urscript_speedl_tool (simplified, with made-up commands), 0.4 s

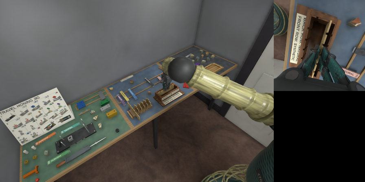R 164 878 890, 0 100 0, -53 0 85, 11. Base. Camera 954, -8 71 70, 99 11 0

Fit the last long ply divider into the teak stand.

speedl(in_tool([0.030, 0.000, -0.056, 0.01, 0.00, -0.13]), a=5)
rq_move(229)
set_base([0.000, 0.000, 0.000])
